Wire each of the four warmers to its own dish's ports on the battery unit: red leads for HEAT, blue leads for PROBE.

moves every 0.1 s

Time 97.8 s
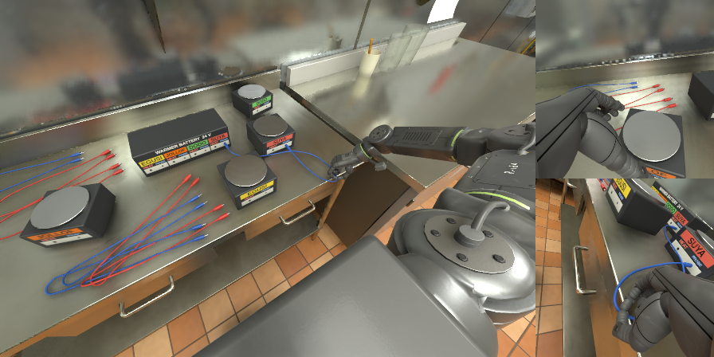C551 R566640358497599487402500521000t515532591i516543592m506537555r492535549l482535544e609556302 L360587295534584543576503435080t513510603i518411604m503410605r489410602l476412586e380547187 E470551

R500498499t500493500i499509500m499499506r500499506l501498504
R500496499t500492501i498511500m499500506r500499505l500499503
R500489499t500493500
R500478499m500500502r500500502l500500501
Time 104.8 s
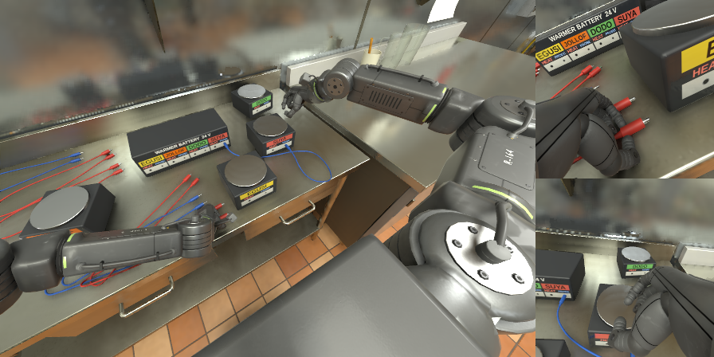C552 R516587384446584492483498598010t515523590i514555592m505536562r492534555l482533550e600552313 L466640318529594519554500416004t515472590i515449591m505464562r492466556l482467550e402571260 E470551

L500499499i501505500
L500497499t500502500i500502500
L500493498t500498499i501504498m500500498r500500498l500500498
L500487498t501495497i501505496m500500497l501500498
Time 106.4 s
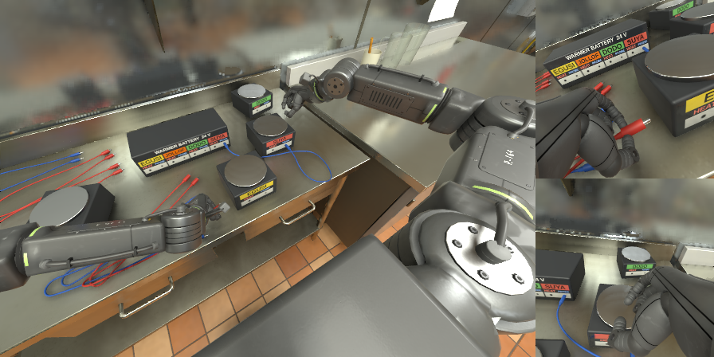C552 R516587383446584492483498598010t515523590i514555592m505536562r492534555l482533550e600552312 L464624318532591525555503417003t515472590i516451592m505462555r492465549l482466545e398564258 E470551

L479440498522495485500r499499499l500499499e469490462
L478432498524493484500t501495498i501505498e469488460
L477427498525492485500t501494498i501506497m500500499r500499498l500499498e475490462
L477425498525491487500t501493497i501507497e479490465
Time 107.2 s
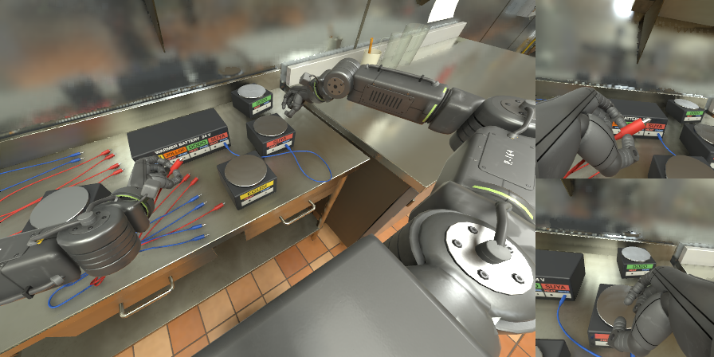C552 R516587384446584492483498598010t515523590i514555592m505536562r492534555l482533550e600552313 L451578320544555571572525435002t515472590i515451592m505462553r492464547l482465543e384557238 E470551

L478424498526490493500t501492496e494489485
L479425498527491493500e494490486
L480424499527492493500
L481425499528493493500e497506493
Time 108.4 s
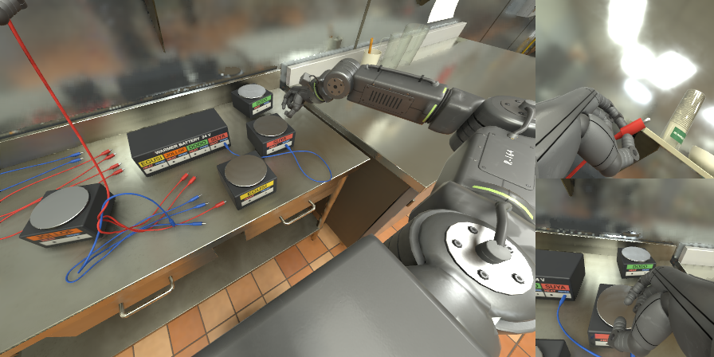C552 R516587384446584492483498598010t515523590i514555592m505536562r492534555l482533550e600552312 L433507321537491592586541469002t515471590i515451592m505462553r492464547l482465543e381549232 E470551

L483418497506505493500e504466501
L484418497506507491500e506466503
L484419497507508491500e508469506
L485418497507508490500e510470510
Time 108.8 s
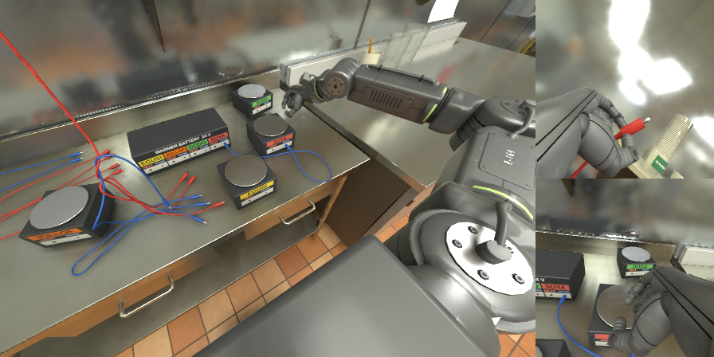C552 R516587384446584492483498598010t515523590i514555592m505536562r492534555l482533550e600552313 L427478321543481588587535465002t515471590i515451592m505462553r492464547l482465543e383538233 E470551

L485419497508509489500e512470512
L486419497508509488500e515468514
L487419497508509488500e518466515
L488418497508508489500e522464517
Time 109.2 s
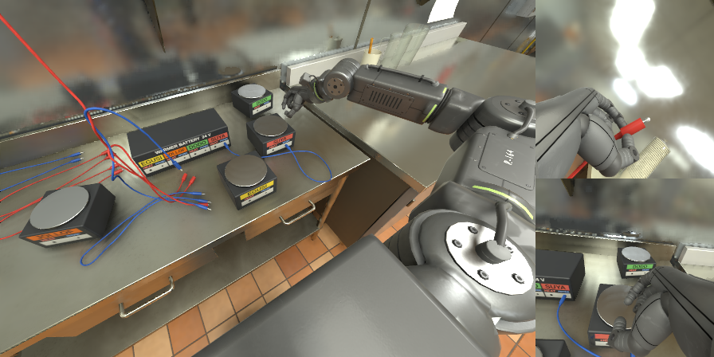C552 R516587384446584492483498598010t515523590i514555592m505536562r492534555l482533550e600552312 L423452321548469582587527459002t515471590i515451592m505462553r492464547l482465543e387528237 E470551

L489418497508508490500e527460518
L490418498507507491500e532457516
L491420498506506492500e537454515
L493425498505504493500e542453512
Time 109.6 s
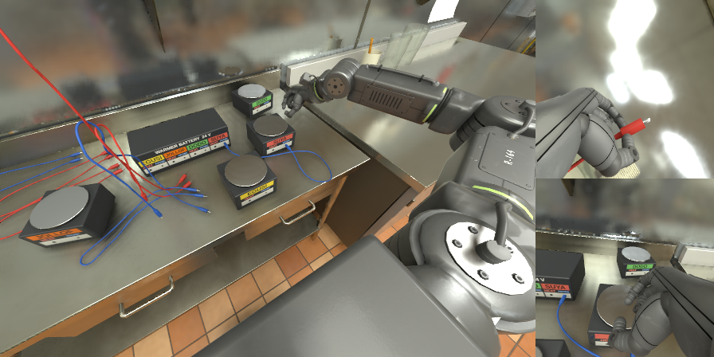C552 R516587383446584492483498598010t515523590i514555592m505536562r492534555l482533550e600552312 L420426321551459575586522453002t515471590i515451592m505462553r492464547l482465543e396515241 E470551

L495432497504503495500
L496444497
L497456497502501498500
L497473498501500498500
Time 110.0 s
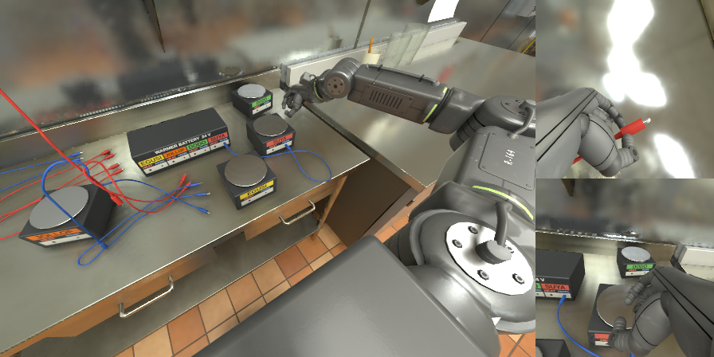C552 R516587384446584492483498598010t515523590i514555592m505536562r492534555l482533550e600552312 L419408320552455572585520451002t515471590i515451592m505462553r492464547l482465543e410501244 E470551

L498486498
hold
hold
hold
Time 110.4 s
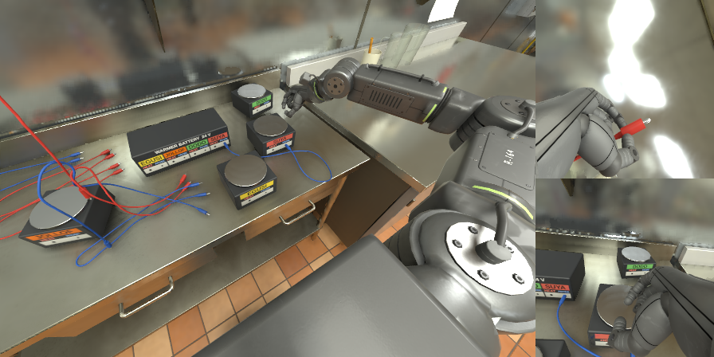C552 R516587384446584492483498598010t515523590i514555592m505536562r492534555l482533550e600552312 L419406321552455573585519452002t515471590i515451592m505462553r492464547l482465543e414498244 E470551

hold
hold
hold
hold
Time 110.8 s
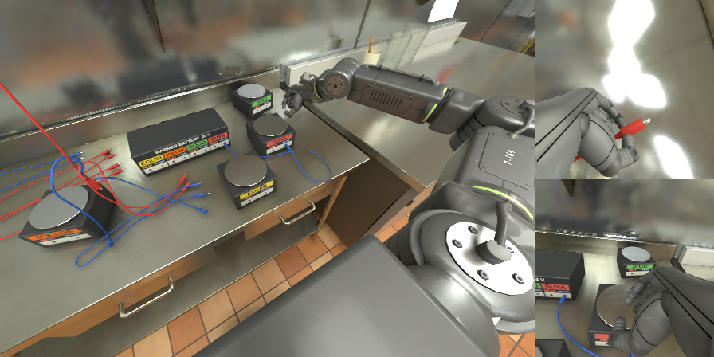C552 R516587384446584492483498598010t515523590i514555592m505536562r492534555l482533550e600552312 L419406321551454573585519452002t515471590i515451592m505462553r492464547l482465543e414498244 E470551

L500500497
hold
hold
hold
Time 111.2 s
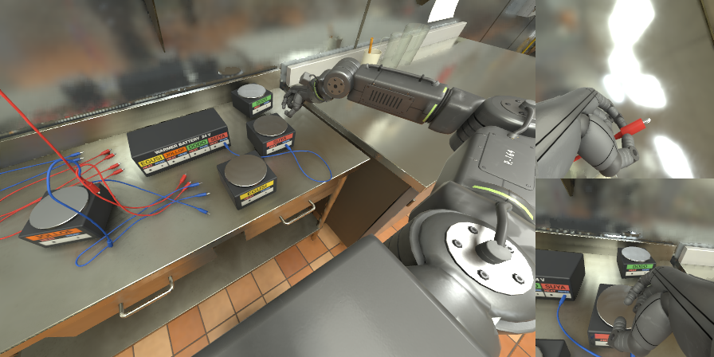C552 R516587384446584492483498598010t515523590i514555592m505536562r492534555l482533550e600552312 L419406321551454573585519452002t515471590i515451592m505462553r492464547l482465543e414498244 E470551

Lt501493497i502509495
hold
hold
L499500497
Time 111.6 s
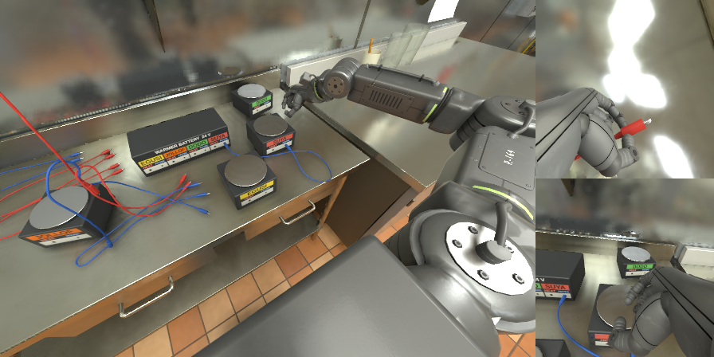C552 R516587384446584492483498598010t515523590i514555592m505536562r492534555l482533550e600552312 L419406321551454573585519452002t515471590i516451592m505462553r492464547l482465543e413498244 E470551

hold
hold
hold
hold
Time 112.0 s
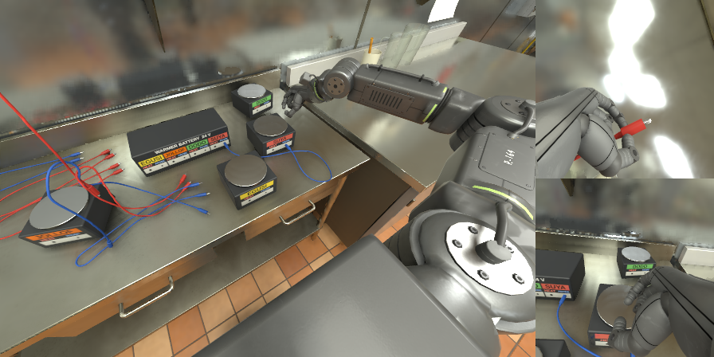C552 R516587384446584492483498598010t515523590i514555592m505536562r492534555l482533550e600552312 L419406320551454573585519452002t515471590i516452592m505462553r492464547l482465543e413498244 E470551

hold
hold
hold
hold
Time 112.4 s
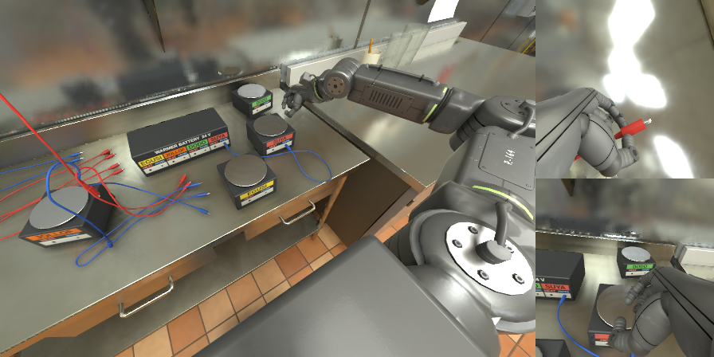C552 R516587384446584492483498598010t515523590i514555592m505536562r492534555l482533550e600552312 L419406320551454573585519452002t515471590i516452592m505462553r492464547l482465543e413498244 E470551

hold
hold
hold
R492487491502497498500t500498501i500502500
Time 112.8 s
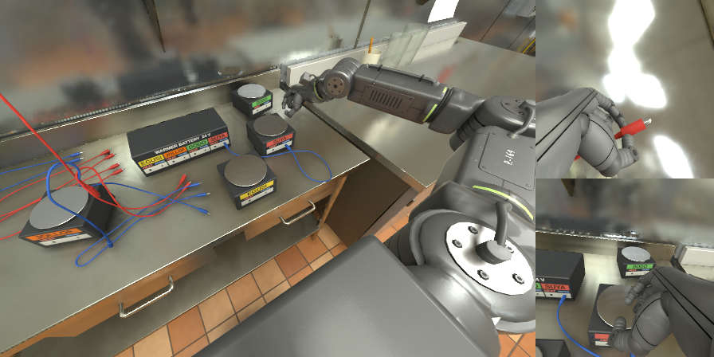C552 R516587383446584492483498598010t515523590i514555592m505536562r492534555l482533550e600552312 L419406320551454573585519452002t515471590i516452592m505462553r492464547l482465543e413498244 E470551

R482476483505494495500t499496501i499505500
R466470470509489491500t499496500
R452472458512486488500
R442478450515483487500e476490520
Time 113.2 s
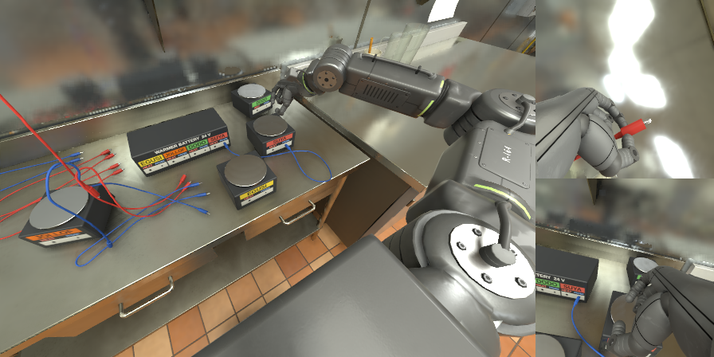C552 R505579375455589495471491595016t514519590i514560592m505537562r492534555l482533550e598551315 L419406320551454573585519452002t515471590i516452592m505462553r492464547l482465543e413498244 E470551

R438485446517481487500
R437491444519480488500
R437495443520480489500
R437498442520480490500
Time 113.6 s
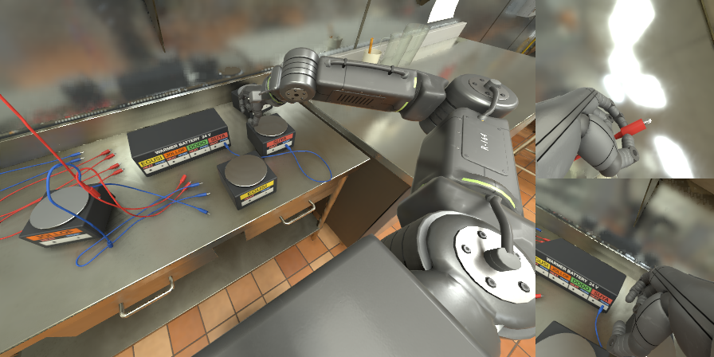C552 R486576358468595506450478584017t514519590i514560592m505537562r492534555l482533550e588548322 L419406320551454573585519452002t515471590i516452592m505462553r492464547l482465543e413499244 E470551

R437498442521479491500e449492527
R437499442521479493500e442491525
R438499442522479495500 Lt502493498
R438498442522480497500
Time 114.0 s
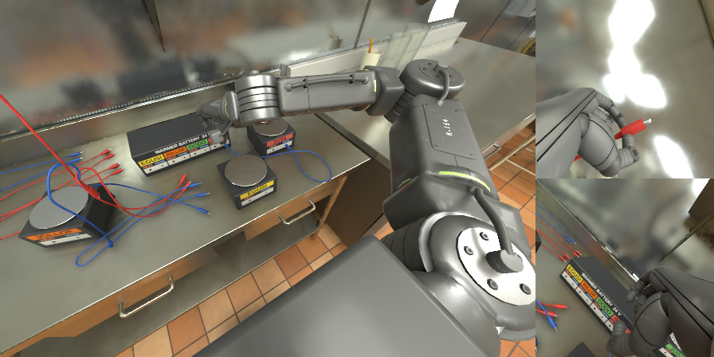C552 R466576341473594521430466563017t514519590i514560592m505537562r492534555l482533550e572545331 L419406320551455573585519452002t515472590i516452592m505462553r492464547l482465543e414498244 E470551

R439497442523480498500
R439495442523480499500e429493511
R440492442523480501500e428493505
R440489442522480503500e430492500
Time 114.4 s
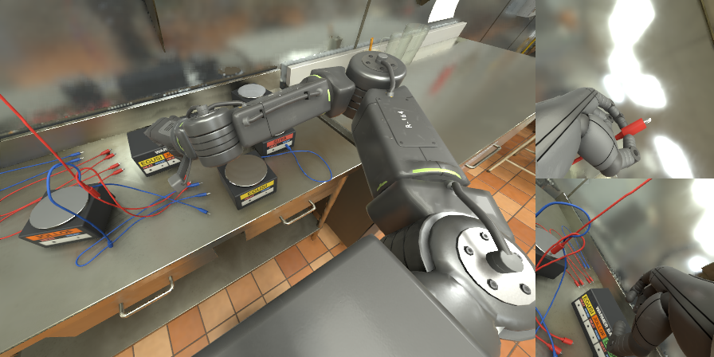C552 R449575326470588536420456540017t514519590i514560592m505537562r492534555l482533550e549544335 L419406320551454573585519452002t516472591i516452591m505462553r492464547l482465543e414498244 E470551

R441488443522480504500e432494495
R441485443522479506500e433495489
R443484445521480507500e438495486
R447484449520481508500e445496484
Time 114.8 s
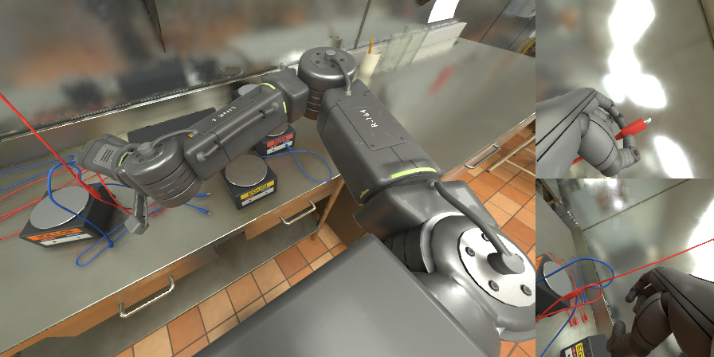C552 R427570307455574549417445507017t514519590i514560592m505537562r492534555l482533550e528542333 L419406320551454573585519452002t516472591i516452591m505462553r492464547l482465543e414499244 E470551

R453484455517483508500e454498484
R462487463514486507500e464499486
R472490472510489506500
R483493483 Lt501491496
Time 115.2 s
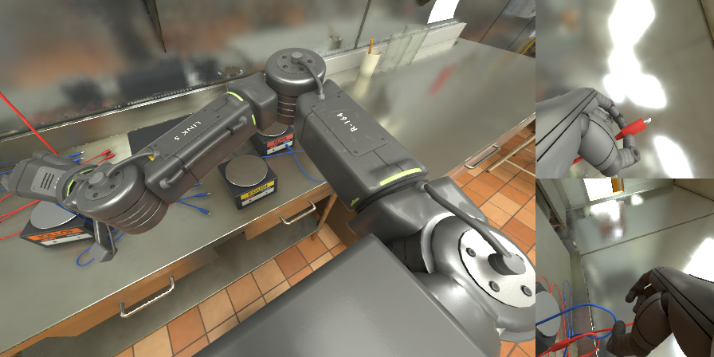C551 R414566296443563552421440486017t514519590i514560592m505537562r492534555l482533550e514541328 L419407320551454573585519452002t516472591i516452591m505462553r492464547l482465543e414499244 E470551

R492496492503496503500
hold
hold
hold
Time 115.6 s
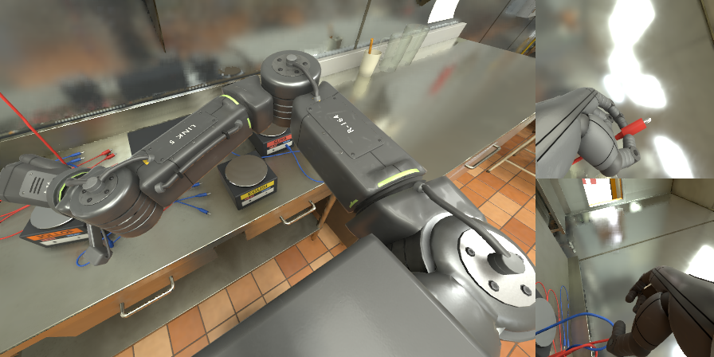C552 R413565295440561552423439483017t514519590i514560592m505537562r492534555l482533550e512541327 L419407320551454573585519452002t516472590i516452591m505462553r492464547l482465543e413499244 E470551

hold
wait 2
R503499500
R504499501
hold
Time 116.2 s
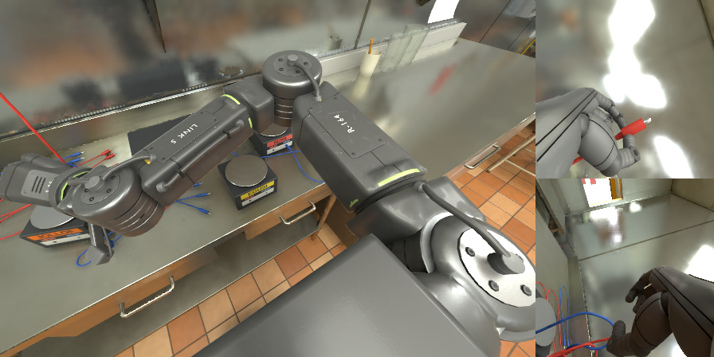C551 R413565295440561552423439483017t514519590i514560592m505537562r492534555l482533550e513541328 L419407320551454573585519452002t516472590i516452591m505462553r492464547l482465543e413499244 E470551

hold
hold
R501500499
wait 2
R494502505
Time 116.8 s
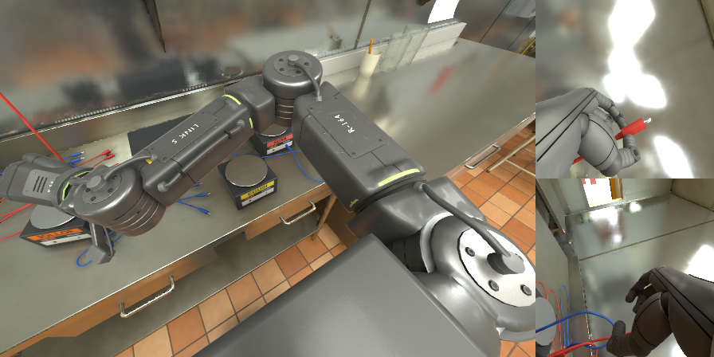C551 R413565295440561552423439483017t514519590i514560592m505537562r492534555l482533550e513541328 L419407320551454573585519452002t516472590i516452591m505462553r492464547l482465543e413499244 E470551

R487505510
R482508514
R479509516e493506497
R479509516
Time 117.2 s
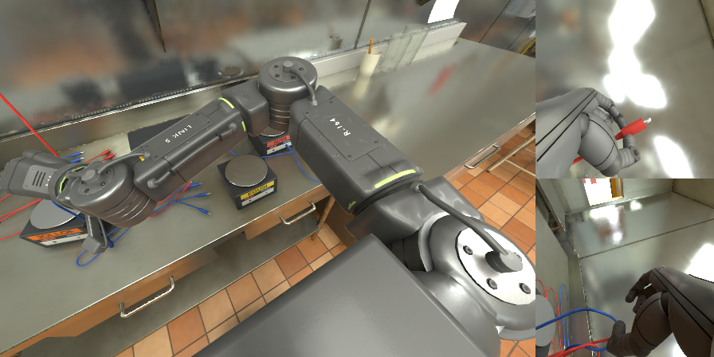C551 R408567299440562552422439483017t514519590i514560592m505537562r492534555l482533550e512543327 L419407320551454573585519452002t516472590i516452591m505462553r492464547l482465543e414499244 E470551

R479508516
R483509514
R487509512 Li501507496
R490510509
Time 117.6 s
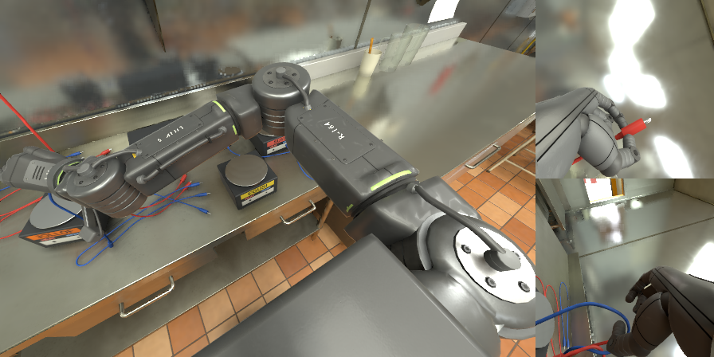C551 R401570305440562551422439483017t514519590i514560592m505537562r492534555l482533550e510545326 L419406320551454573585519452002t516472590i516452591m505462553r492464547l482465543e414498244 E470551

R491509508
R494507505
hold
hold
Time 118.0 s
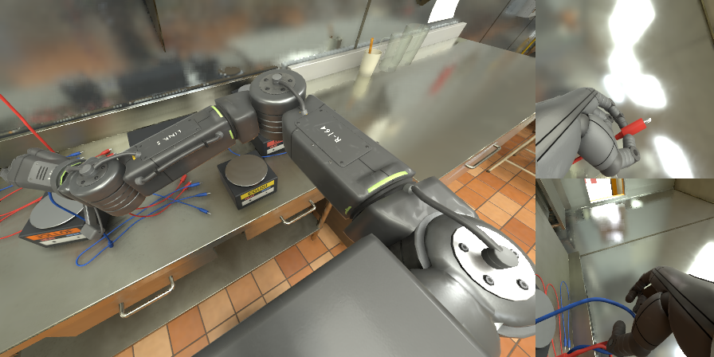C552 R399573306440562551423439483017t514519590i514560592m505537562r492534555l482533550e508548326 L419406320551454573585519452002t516472590i516452591m505462553r492464547l482465543e414498244 E470551

hold
hold
hold
Rt501504500i501495500
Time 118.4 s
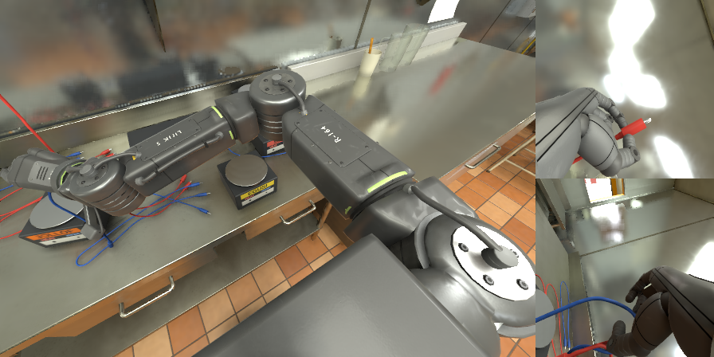C551 R399573306440561551423439483017t514519590i514560592m505537562r492534555l482533550e508548326 L419406320551454573585519452002t516472590i516452591m505462553r492464547l482465543e414498244 E470551

Rt501505500
Ri501495500
Ri500495500
Ri500495500
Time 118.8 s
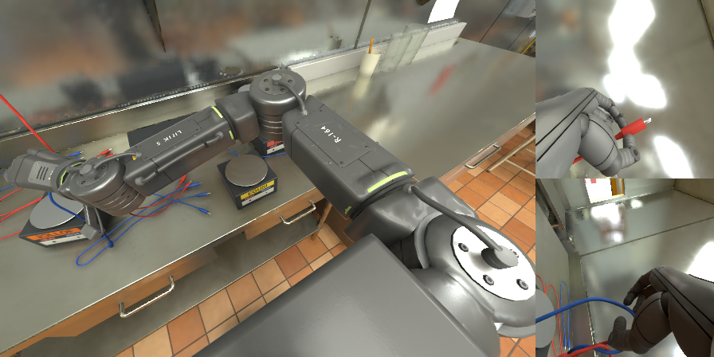C551 R399573306440561551423439483008t515524590i515554592m505536562r492534555l482533550e508548326 L419406320551454573585519452002t516472590i516452591m505462553r492464547l482465543e414498244 E470551

Rt500501500i500495500
Rt500502500i501495500
Rt500503500i501495500
Rt500504500i501495500
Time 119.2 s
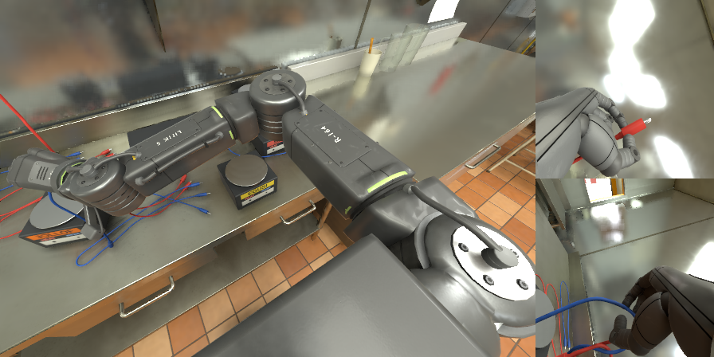C551 R399573306440561551423439483003t515526590i516548592m505536562r492534555l482533550e508548326 L419406320551454573585519452002t516472590i516452591m505462553r492464547l482465543e414498244 E470551

Ri500495499
Rt500503500i500495499
Rt500503500
Rt500504500
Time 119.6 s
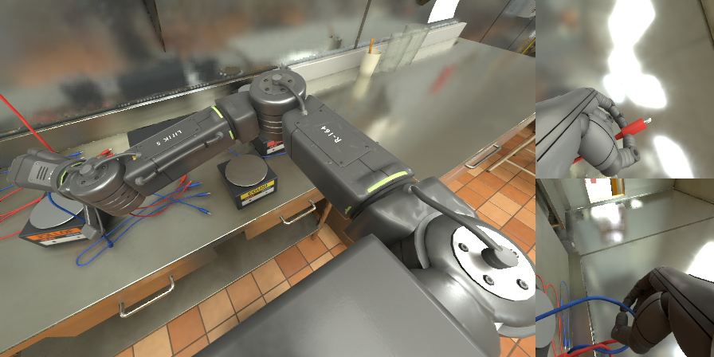C551 R399573306440561551423439483000t515530590i516543591m505536562r492534555l482533550e508548326 L419406320551454573585519452002t516472590i516452591m505462553r492464547l482465543e414498244 E470551

Rt500504500
Rt500504500
Rt500505500
Rt500500499
Rt501502498i501497498m500500499r500500499l500500499
Ri501496498m500500498r500500498l501500498
Rt500503499m500500497r500500497
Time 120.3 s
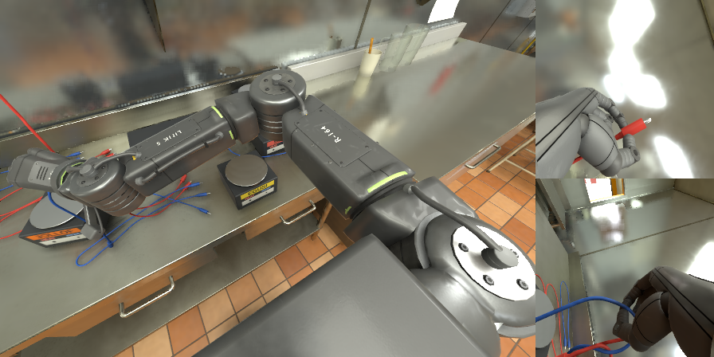C551 R399573306440561551423439483000t515533590i516542591m505536561r492534554l482533549e508548326 L419406320551454573585519452002t516472590i516452591m505462553r492464547l482465543e414498244 E470551

R501503500m500500497l501500498
R501514500r500500498l500500498
R501525499m500500498r500501498e497516500
R502534499l500501499
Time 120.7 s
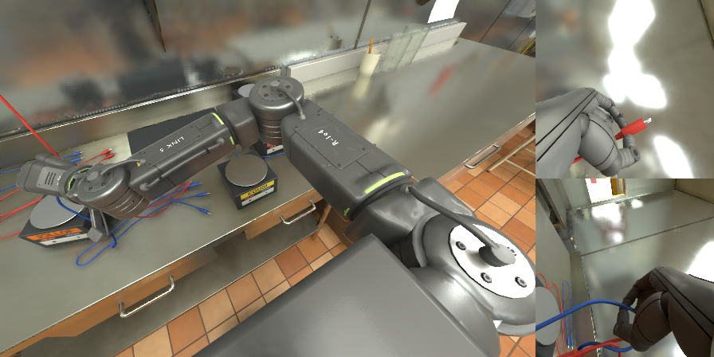C551 R399578307440561551423439483000t514533590i516542591m505537558r492534552l482533547e508550326 L419406320551454573585519452002t516472590i516452591m505462553r492464547l482465543e414498244 E470551

R502537499t501506497i501494497l500501499
R502538499t501508496i501493496m500500498r500500498l500501498
R502538499m500500497r500500498e499527497
R501538499i501493496r500500498l500500498e498525496
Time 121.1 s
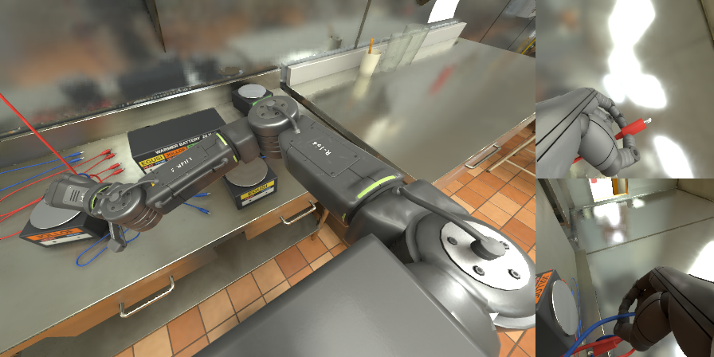C552 R399590307440561552423439483000t514534590i517542591m505537555r492535550l482534545e508559325 L419406320551454573585519452002t516472590i516452591m505462553r492464547l482465543e414499244 E470551

R501538499m500500498r500501498l500501498
R501538499m500501498
R502537500i502493495
R502537499r499501499e499525493 Lt502491495
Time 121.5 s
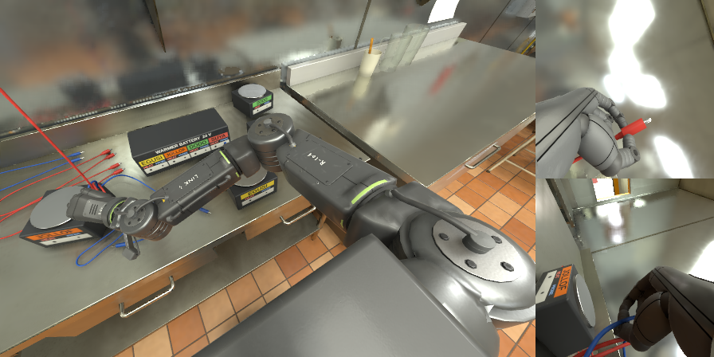C551 R399602307440561551423439483000t514534590i516542591m505538553r492536548l482535543e507567324 L419406320551454573585519452002t516472590i516452591m505462553r492464547l482465543e414498244 E470551

R502538500
R501538499
R501534499r500500499
R502523499
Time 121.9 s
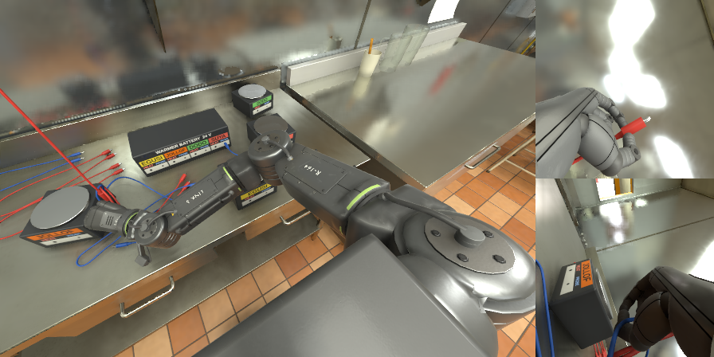C551 R399614307440561552423439483000t514534590i516542591m505538553r491536547l482535543e507575321 L419407320551454573585519452002t517471589i516451592m505462553r492464547l482465543e414499244 E470551

hold
hold
hold
hold
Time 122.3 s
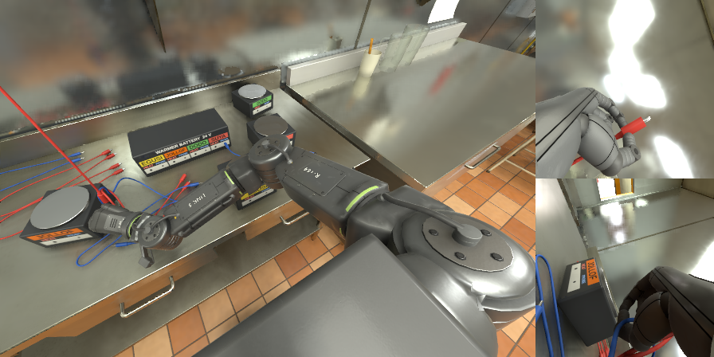C551 R399616307440561552423439483000t514534590i516542591m505538553r491536547l482535543e508578321 L419407320551454573585519452002t517471589i516451592m505462553r492464547l482465543e413499244 E470551

hold
hold
Lt501492497
hold
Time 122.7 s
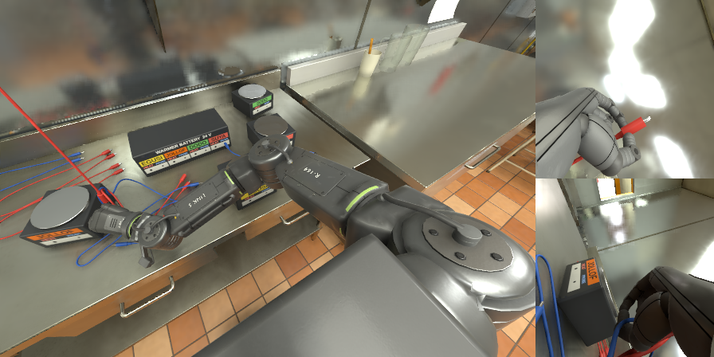C551 R399616307440561552423439483000t514534590i516542591m505538553r491536547l482535543e508578321 L419407320551454573585519452002t517471590i516451592m505462553r492464547l482465543e413499244 E470551

hold
hold
hold
hold
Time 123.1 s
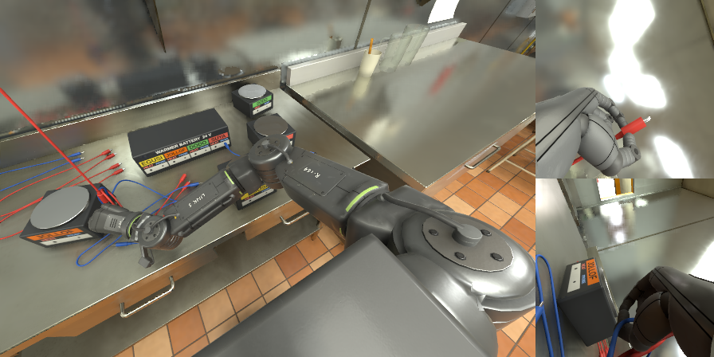C551 R399616307440561552423439483000t514534590i516542591m505538553r491536547l482535543e508578321 L419407320551454573585519452002t517471590i516451592m505462553r492464547l482465543e413499244 E470551

hold
hold
hold
hold
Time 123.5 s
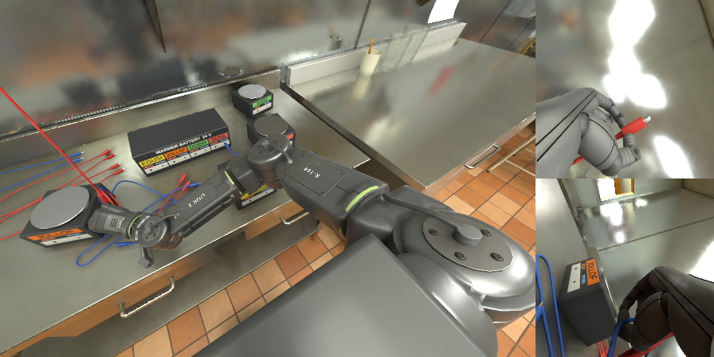C551 R399616307440561552423439483000t514534590i516542591m505538553r491536547l482535543e508578321 L419407320551454573585519452002t517471590i516451592m505462553r492464547l482465543e413499244 E470551

hold
hold
hold
R500504498
